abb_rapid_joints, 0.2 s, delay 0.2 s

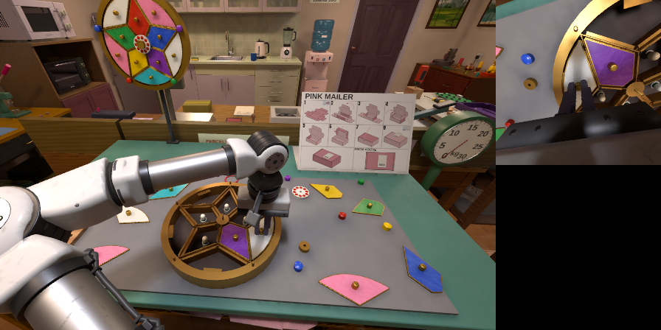R joints -69 108 74 130 66 90 -64, 582 -5 922, 0 0 -100, 0 100 0, 11. Torso joints 532. Base. Head 4 35. Camera 258 6 1341, 82 6 -57, 7 -100 0
MoveAbsJ [-68.8,108.0,74.4,130.3,66.4,89.8,-64.1], vmax, fine, tool0;
g_MoveTo 10.9;
Set_torso [532.4];
Set_base [0.0,0.0,0.0];
Set_head [4.0,34.9];

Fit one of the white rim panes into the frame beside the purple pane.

MoveAbsJ [-68.7,107.8,74.9,130.5,66.9,89.5,-64.1], vmax, fine, tool0;
g_MoveTo 23.9;
